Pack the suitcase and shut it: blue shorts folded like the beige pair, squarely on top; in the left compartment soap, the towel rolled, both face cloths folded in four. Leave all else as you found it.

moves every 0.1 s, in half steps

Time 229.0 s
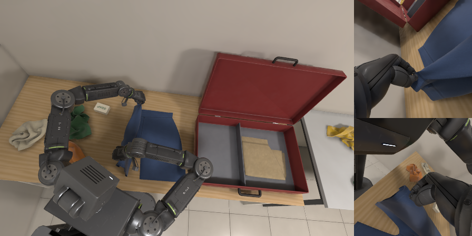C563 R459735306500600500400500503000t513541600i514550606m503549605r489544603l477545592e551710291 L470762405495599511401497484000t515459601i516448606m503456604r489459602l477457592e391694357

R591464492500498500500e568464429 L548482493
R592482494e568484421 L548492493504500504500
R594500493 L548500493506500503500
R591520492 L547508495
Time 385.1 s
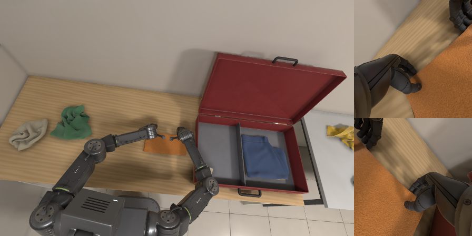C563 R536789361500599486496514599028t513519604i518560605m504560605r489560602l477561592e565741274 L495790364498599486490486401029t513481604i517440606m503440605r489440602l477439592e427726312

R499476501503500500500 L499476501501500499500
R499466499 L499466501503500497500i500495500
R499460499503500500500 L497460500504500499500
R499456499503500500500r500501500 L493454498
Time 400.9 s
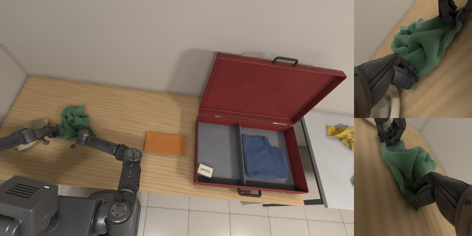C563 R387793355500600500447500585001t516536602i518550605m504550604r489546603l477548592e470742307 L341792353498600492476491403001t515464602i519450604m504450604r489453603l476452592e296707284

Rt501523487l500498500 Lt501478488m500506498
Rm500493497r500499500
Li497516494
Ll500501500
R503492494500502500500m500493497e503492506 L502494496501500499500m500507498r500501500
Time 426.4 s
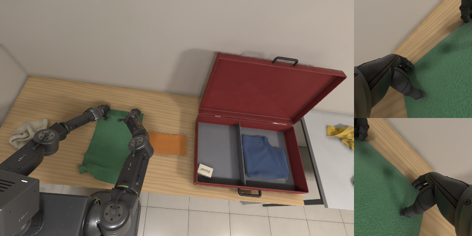C563 R459793393500600500506500600066t513500605i518579605m504579605r489579602l477579590e483707312 L413793396500600500494500400066t513500605i518422605m503421605r489421602l477420590e378712316

R499500493t500507500i500495500m500498500r500494500l500495501 L499502490t500495500i500504500m500502500r500506500l500506502
R499500490t501520500i500489501m500494500 L498502489t501481500i500511501m500505500r500506500
R499500490t502533496i499482500m500490500r500494500l500496501 L498500486t502468497i499517500m500510500r500505500l500505501
R499500487t502534493i499481498m500488499r500495500l500496500 Lt502466494i499519499m500512499r500504500l500504500
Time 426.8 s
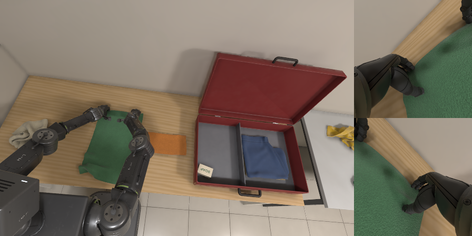C563 R459793392500600500506500600044t513515605i518569606m504574605r489573602l477574591e483706312 L413793396500600500494500400046t513487605i518430606m503426605r489427602l477426592e377712316

Rt502529490i500480496m500486498r500491500l500492500 L496502487t502471491i500519496m500514498r500508500l500507500
R500500489t501516494i500484496m500486498r500487500l500488500 L498502489t501482493i500518496m500515498r500512500l500511500
R500500489t500503499i500491498m500491499l499490501 L498500486t500495498i500511498l500510501
R499498487t499496502i500496500m500496501r500493500l499493500 L498498486t499503502i500505500m500505501r500508500l500507500
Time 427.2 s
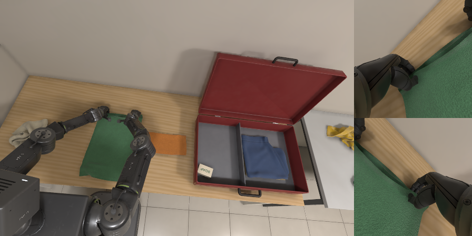C563 R459793391500600500506500600006t515538599i517555604m504558603r489561603l477562592e485706312 L413793395500600500494500400007t515463599i517446604m503442603r489438602l477437592e374711317

R498498489t498489504i500500501m500500501l500498500 L498498486t498510504i500499501m500501502
R499498490t498484505i500504501m500502501r500500499 L496500487t498515505i500496501m500498502r500501500l500501499
R499500490t498489504i500502501m500500501r500498500l500498500 L498500489t499510504i500498501m500500501r500502500l500502500
R500500489t500499501i500500501m500501501r500495500l500495500 L498500489t500501501i500500501r500506500l500506500
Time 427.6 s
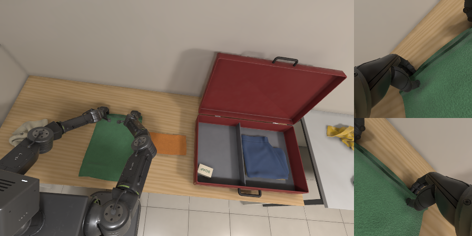C563 R459793390500600500506500600020t513525603i517556605m504558604r489558602l477560592e486706311 L413793393500600500494500400019t513475604i517444605m503442605r489442602l477440592e372711317

R500500489t501514496i500493498m500497499 L498500489t501489497i500505499m500503499
R499500490t503525490i500486496m500493498 L498502489t502478491i500512496m500507498r500505500l500505500
R499500490t503526488i500485495m500492498r500498500l500498500 L498502489t503472486i500517494m500509497r500503500l500503500
Rr500498500 Lt503478489
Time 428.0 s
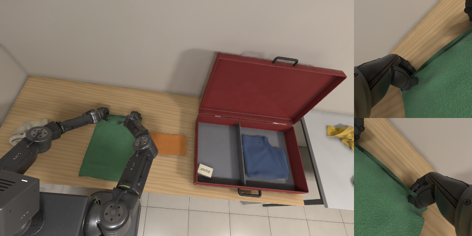C563 R459793389500600500506500600005t514535601i518552604m504554604r489553602l477555592e488705311 L413793392500600500494500400005t514465601i518448604m503446604r489448602l476446592e370711318

R499498493t503519490i499487495m500494498r500498500l500498500
Rt503520490i499486495r500497500l500497500 Lm500506499r500502500l500502500
Rm500494498 Li498514495r500502500
Lt502479489i498515495m500507498r500503500l501502500
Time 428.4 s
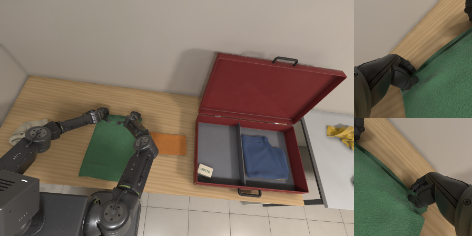C563 R459793388500600500506500600004t514536601i518552604m504554604r489551602l477552592e488705311 L413793392500600500494500400004t514464602i518448604m503447604r489450602l476449592e370711318

Rt503520489i499485495m500493498r500498500l500498500 Lt503478488i499516494
Rt503521489i499484495 L497500494m501508497r500502500l500502500
Lt503477488
Rm500493498r500498500l500499500 Li498516494
Rt503522488i498484494m500492498 Lr500501500
Rl500499500
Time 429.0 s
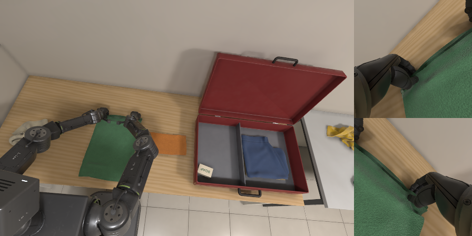C563 R459793388500600500506500600004t514536602i518552605m503552604r489548603l477550592e488705311 L413793392500600500494500400003t513464602i517448605m504448604r489452602l476451592e369711318

Rt503523488i498483494 Lt503477487i499517493r500501500
Rr500499499l500499500 Lm500508497l500501500
Ri500483493m500492497
Rt504524487i500482493r500498500l500499500
Rm501491497r500498500l500499500
R500494497 L497492497500498500500r500501500
R500476497501494499500e508480506 L497474497501494499500
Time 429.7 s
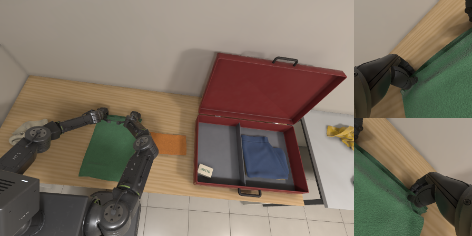C563 R459793388500600500506500600003t513536602i518551605m504552605r489547603l477548592e488705311 L413793392500600500494500400003t512464602i515448605m503448604r489453602l476452592e369711318

R500458500503490500500l500499500e521466508 L496456498503490500500
R500442500504488499500t503525486 L499442499504488499500
R500436500504486499500 L499438499506486500500
R501434499504486499500 L499436499504486499500
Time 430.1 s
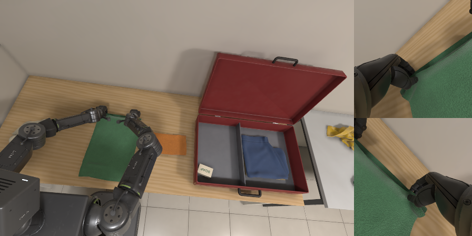C563 R459786389500600502500498600003t514536602i518551605m504551605r489546602l477547592e493699312 L413785392500600502500502400003t512464602i515448605m503448604r489453602l476452592e364706320

R501436499504486499500 L499436499504486499500
R500436500506486500500r500499500 L497436500504486499500
R500444500503488500500i499481492 L499444501503488500500
R500460500503492500500 L499462499503492500500
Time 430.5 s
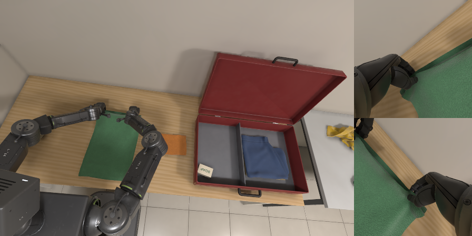C563 R459776389500600505492495600003t514536602i517551605m504551605r489546602l477547592e498692312 L413776392500600505508504400003t512464602i515448605m503448604r489453602l476452592e360702322

L499480499
hold
hold
hold
hold
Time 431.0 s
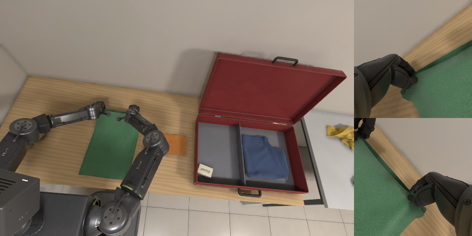C563 R459773390500600506490494599003t513536602i516552605m504551605r489545602l477547592e499691312 L413773393500600505509505401003t512464602i515448605m503448604r489453602l476452592e360701322

R499474496503504500500e504484502 L497474497503504500500e494482505
R497448497506506500500e513470499 L494448497507506502500
R497426497510508502500e520460498 L493426495510510502500
R494420497511510500500 L492420494511512500500
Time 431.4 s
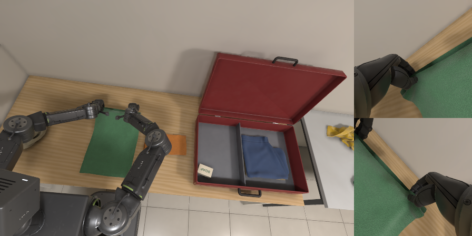C563 R458766390500600509494491599003t513536602i516552605m504551605r489545602l477547592e502687311 L412766393500600509506509401003t512464602i515448605m503448604r489453602l476452592e357697323

R494418497511510500500 L492418497511512500500
R494418497511510500500 L492418497511512500500
R494418497511510500500 L492418497511512500500
R494418497511510500500 L493416498511512500500
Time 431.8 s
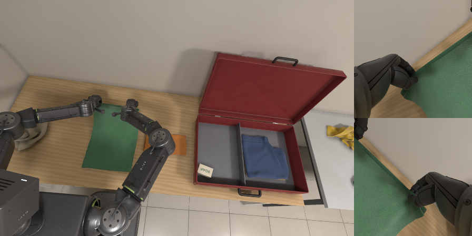C563 R458753390500599515499485599003t513536602i516552605m504551605r489545602l477547592e505681310 L411753392501599515499515401003t512463602i515448605m503448605r489453602l476452592e350690323

R494418500511510500500e509462498 L493416498511512500500
R493418501511510500500e507462499 L490416501511512500500i502518493
R493418504511506500500e504462499 L490418504511510500500e479474501
R491418505514504501500m500491496e503466497 L488418505513506499500e480458499
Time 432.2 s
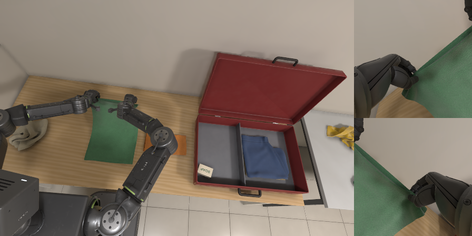C563 R457740391501598522504478598003t513536602i516552605m504551605r489545602l477547592e507675309 L410740393502598521493521403003t515463602i520448605m503448605r489453602l476452592e344684323

R490418507514500501500 L490418507514502501500
R490418509514500501500 L491418508516500499500t502477487
R490418509516500499500 L490418509516500499500m500509497
R488420511516500499500 L490418512514500498500
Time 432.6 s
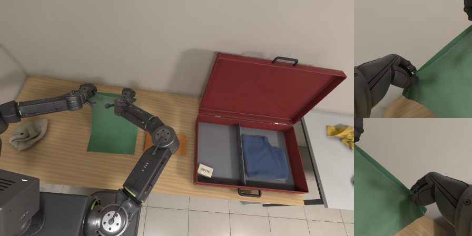C563 R455726393501595530504470595002t512537602i516552606m503551605r489545602l477547592e508670309 L409727395502596529493530405002t515463602i520448605m503448605r489453602l476452592e341678322

R490420512516500499500e496468498 L490418512516500499500
R490420512516500499500 L490420512516500499500r500501500
R490420512516500499500 L490420512516500499500l501501500e490470495
R492422512516500499500 L492422512514500498500e493468495
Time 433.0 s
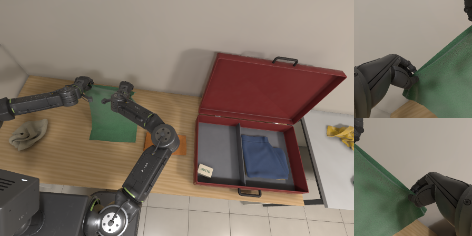C563 R453714395502593538504462593002t512537602i516552606m503551605r489545602l477547592e508665308 L407714398503593537493537408002t515463602i520448605m503448605r489454602l477452592e339673322

R494424514513500499500 L494424514513500499500t502477487e501468499
R496426517511500500500t504524487 L495428515511500500500e504468499
R499430517511500500500 L498430518511500500500
R499430517510500499500 L501430518510500499500
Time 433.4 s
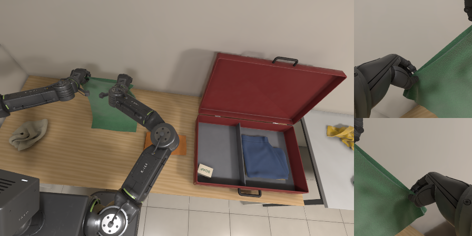C563 R453702399502590543504456590002t512537602i516553606m503552605r489546602l477547592e508661308 L406702401503590543493543410002t515463602i520448605m503448605r489454602l477453592e338667321

R499432517510500499500 L501432518510500499500
R501432518510500499500 L501432518510500499500
R501434518510500499500e486476502 L501434518510500499500
R501436518510502502500 L499436517510500499500
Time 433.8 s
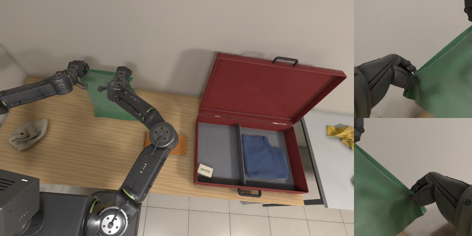C563 R453691402502588548503452588002t512538602i516553606m503552605r489546602l477547592e506657307 L407691405503588547493548412002t515463602i520448605m503448605r489454602l477453592e340664321

R500452511508502500500 L500454511
Rl500499500 L500474506
R500490500
hold
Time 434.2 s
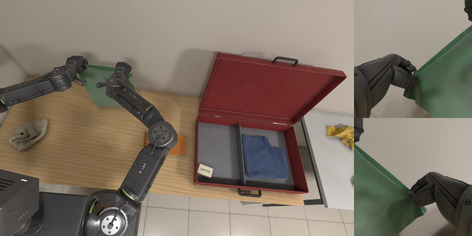C563 R453687404502586550504450586002t512538602i516553606m503552606r489546602l477546592e505655307 L407687407504587549493549413002t515463602i520448605m503448605r489454602l477453592e340662321

hold
hold
L499498496
hold
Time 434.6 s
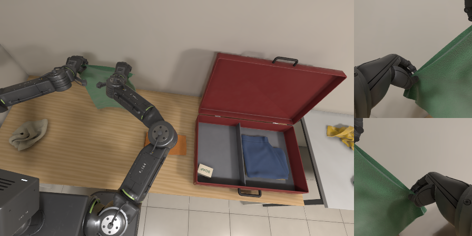C563 R453687404502586550504450586002t512538602i516553606m503552606r489546602l477546592e505655307 L407687407504587549493550413002t515463602i520448605m503448606r489454602l477453592e340662321

hold
hold
hold
hold
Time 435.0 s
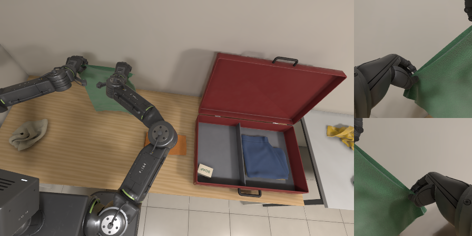C563 R453687404502586550504450586002t512538602i516553606m503552606r489546602l477546592e505655307 L407687407504587549493550413002t515463602i520448605m503448606r489454602l477453592e340662321

hold
hold
hold
hold
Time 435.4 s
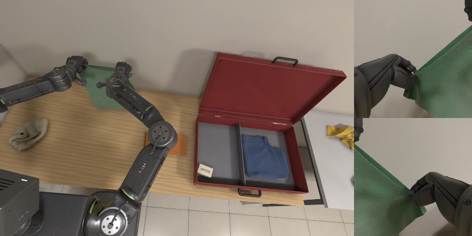C563 R453687404502586550504450586002t512538602i516553606m503552606r489546602l477546592e505655307 L407687407504587549493550413002t515463602i520448605m503448606r489454602l477453592e340662321

hold
hold
hold
hold
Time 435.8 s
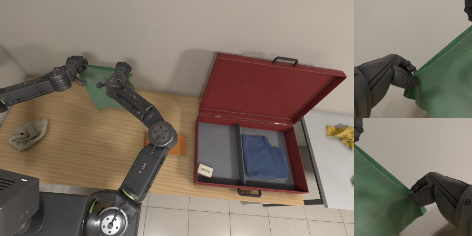C563 R453687404502586550504450586002t512538602i516553606m503552606r489546602l477546592e505655307 L407687407504587549493550413002t515463602i520448605m503448606r489454602l477453592e340662321

hold
hold
hold
hold
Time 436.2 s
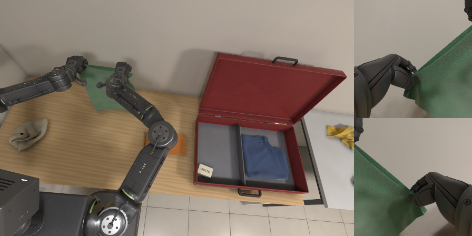C563 R453687404502586550504450586002t512538602i516553606m503552606r489546602l477546592e505655307 L407687407504587549493550413002t515463602i520448605m503448606r489454602l477453592e340662321

hold
hold
hold
hold
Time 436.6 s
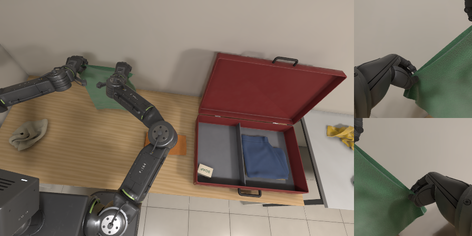C563 R453687404502586550504450586002t512538602i516553606m503552606r489546602l477546592e505655307 L407687407504587549493550413002t515463602i520448605m503448606r489454602l477453592e340662321

hold
hold
hold
hold
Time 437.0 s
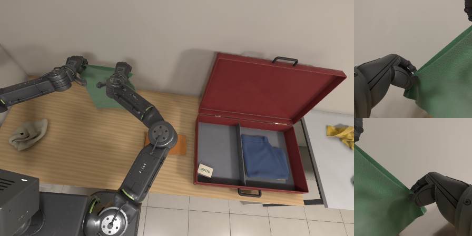C563 R453687404502586550504450586002t512538602i516553606m503552606r489546602l477546592e505655307 L407687407504587549493550413002t515463602i520448605m503448606r489454602l477453592e340662321

hold
hold
hold
hold
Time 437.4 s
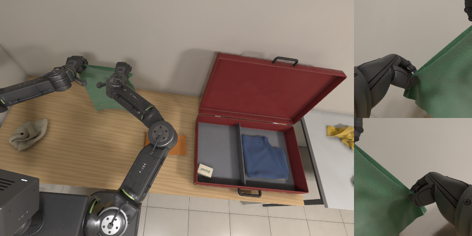C563 R453687404502586550504450586002t512538602i516553606m503552606r489546602l477546592e505655307 L407687407504587549493550413002t515463602i520448605m503448606r489454602l477453592e340662321

hold
hold
hold
hold
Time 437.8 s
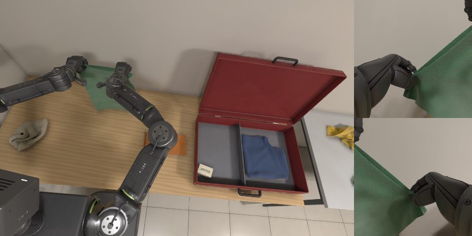C563 R453687404502586550504450586002t512538602i516553606m503552606r489546602l477546592e505655307 L407687407504587549493550413002t515463602i520448605m503448606r489454602l477453592e340662321

hold
hold
hold
hold
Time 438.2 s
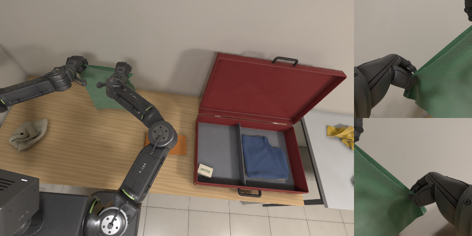C563 R453687404502586550504450586002t512538602i516553606m503552606r489546602l477546592e505655307 L407687407504587549493550413002t515463602i520448605m503448606r489454602l477453592e340662321

hold
hold
hold
hold
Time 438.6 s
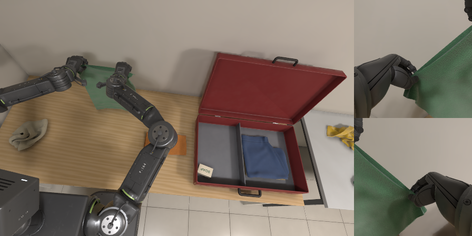C563 R453687404502586550504450586002t512538602i516553606m503552606r489546602l477546592e505655307 L407687407504587549493550413002t515463602i520448605m503448606r489454602l477453592e340662321

hold
hold
hold
hold
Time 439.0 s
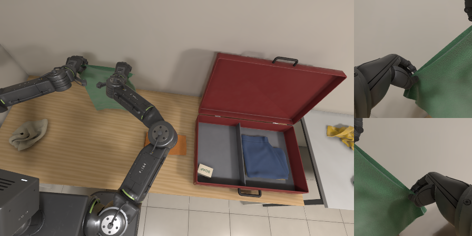C563 R453687404502586550504450586002t512538602i516553606m503552606r489546602l477546592e505655307 L407687407504587549493550413002t515463602i520448605m503448606r489454602l477453592e340662321

hold
hold
hold
hold
hold
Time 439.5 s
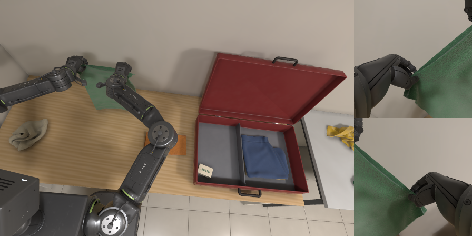C563 R453687404502586550504450586002t512538602i516553606m503552606r489546602l477546592e505655307 L407687407504587549493550413002t515463602i520448605m503448606r489454602l477453592e340662321

hold
hold
hold
hold
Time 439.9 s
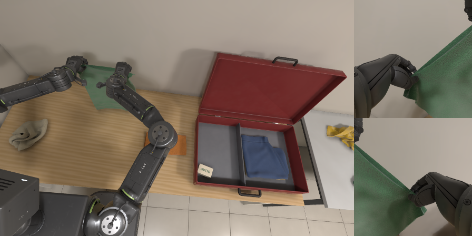C563 R453687404502586550504450586002t512538602i516553606m503552606r489546602l477546592e505655307 L407687407504587549493550413002t515463602i520448605m503448606r489454602l477453592e340662321

hold
R500514500506498500500 L500514500507500499500
R500530503510498499500 L500530503510500499500
R499546490507500499500 L499546490
R498552474500500500500 L498552474500500500500e487522498
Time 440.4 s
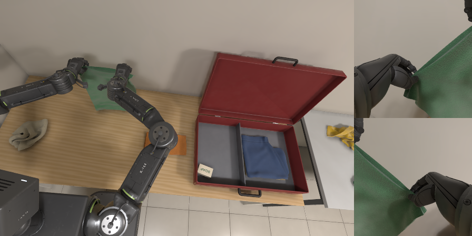C563 R453691404502585553503447585002t512538602i516553606m503552606r489546602l477546592e506658308 L407691407504585553493553415002t515463602i520448605m503448606r489454602l477453592e340665321

R498556450496500501500e519518494 L496556452496500501500e479518495
R496556433493500501500 L496556433493500501500e472514490
R496556425490500501500 L496556425490500501500
R497556423489500500500 L496556422490500501500
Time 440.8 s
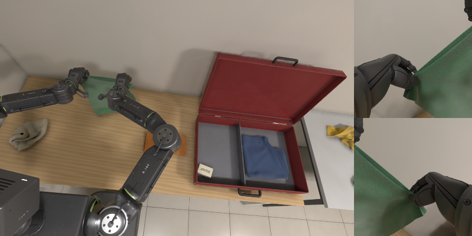C563 R453700395502586551504449586002t512538602i516553606m503552606r489546602l477546592e510660306 L406700398504586550493550414002t515463602i520448605m503448606r489454602l477453592e335667320

R497554426489500500500 L496554428490500501500
R496552430490500501500 L496552430490500501500
R497548435492500500500e514512492 L496548433490500501500
R496546436492500500500 L497546435490500501500t502477487
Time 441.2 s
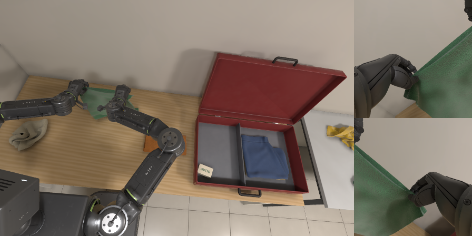C563 R452709384502589546504454589002t512538602i516553606m503552606r489546602l477546592e514663304 L406709387503589546493546411002t515463602i520448605m503448606r489454602l477453592e331671318

R497544438492500500500 L497544438492500500500e486514494
R497544438490500501500 L497542440492500500500
R497544440490500501500 L497544440492500500500i496519493
R498544442492500500500 L497544440490500501500
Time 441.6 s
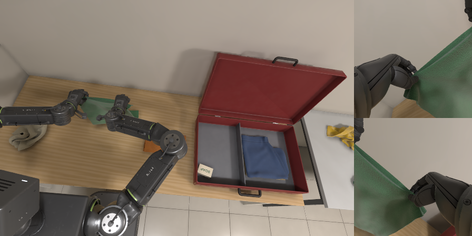C563 R451716374501591542504458591002t512537602i516553606m503552605r489546602l477546592e516666303 L405716377504591542493542409002t514463602i519448605m503448606r489454602l477453592e329674317

R498544445492500500500 L497544443491500502500m501510496
R498544445492500500500e504516499 L495544445491500502500t504476487r500501500
R497548443492502500500e501516501 L495548445491500502500i501520492l500501500
R497552440492500500500 L495552442490500501500e494518497
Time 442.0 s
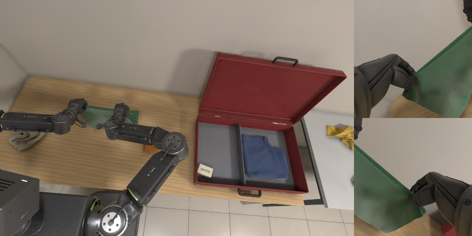C563 R451724366501593538504462592002t513537602i516553606m503552605r489546602l477546592e518669302 L405724368503593538493538408002t512463602i514448606m504448605r489455602l477453592e328677317

R497560435489500500500 L496560436489500500500e500506500
R497566432487500501500 L496566430487500501500e507494505
R497574426484500501500 L495574426484500501500e511492506
R497580423484500501500 L495578423483500502500e511508506
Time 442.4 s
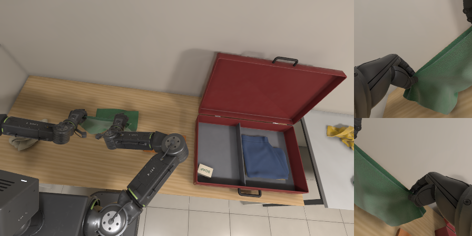C563 R450734355501595532504468595002t513537602i516553606m503552605r489546602l477546592e518673302 L404734358503595532492532405002t513463602i513448606m504449605r489455602l477454592e328677317

R496582422483500499500 L493582422483500502500t504475486e514518506
R496584425483500499500 L495582423483500502500e522518509
R496582425483500499500 L495582426483500502500e528512512
R496582428483500502500 L496582428483500502500e531508515
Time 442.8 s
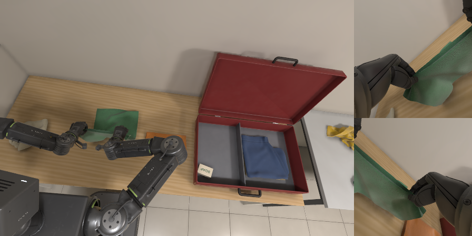C563 R449748343501597523504477597002t513537602i516552606m503552605r489546602l477546592e518681302 L403748345502597523492523403002t513463602i513448606m504449605r489455602l477454592e331680318

R497582429483500502500 L494582429483500502500e535516514
R497582432483500502500 L496580430484500501500e531522513
R497582432483500499500 L496580433484500501500e529534508
R497580435483500499500 L496580433483500502500e524542505
